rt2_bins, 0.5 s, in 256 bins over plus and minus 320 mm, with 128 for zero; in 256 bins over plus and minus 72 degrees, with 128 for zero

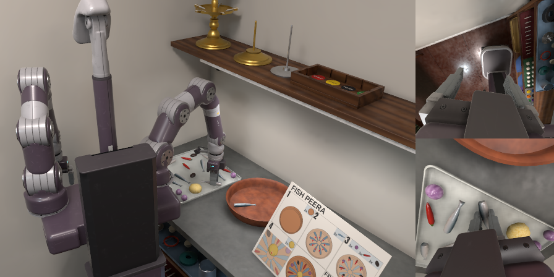R 227 -523 20, 0 1 -100, -73 68 1, 19. L 293 128 136, -1 0 -100, -26 -97 0, 94. Base. Camera -1173 246 1118, 78 -40 -48, -45 -89 3

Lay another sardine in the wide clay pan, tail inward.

0 110 121 153 127 128 120 209 128 128 128 128 128 128 0 128 128 128
